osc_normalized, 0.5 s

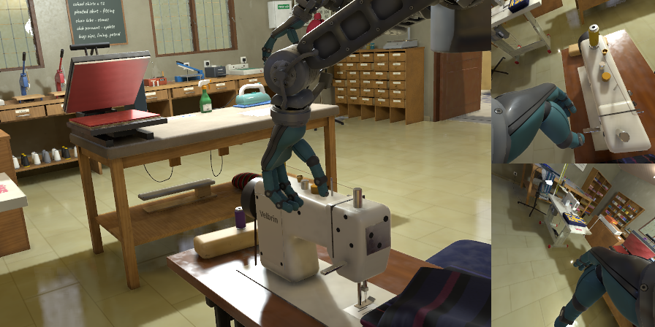R 500 -274 1197, 0 0 -100, 100 0 0, 96, tips 15 -12 123, 21 106 124, 4 106 125, -13 107 122. L 319 482 999, -46 9 -88, -82 34 46, 44, tips 15 -17 124, 21 -76 125, 4 -76 125, -12 -77 122. Base. Camera 183 1304 1268, 28 -93 -24, -96 -27 -8

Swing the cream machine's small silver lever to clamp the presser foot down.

[0.000, 0.000, 0.000, 0.000, 0.000, 0.000, -1.00, 0.000, 0.000, 0.000, 0.000, 0.000, 0.000, 0.000, 0.000, 0.000, 0.000, 0.000, 0.000, -0.240, 0.223, -0.420, -0.287, 0.229, -0.157, 0.08, 0.000, 0.000, 0.000, 0.000, 0.000, 0.000, 0.000, 0.000, 0.000, 0.000, 0.000, 0.000, 0.000, 0.000, 0.000]
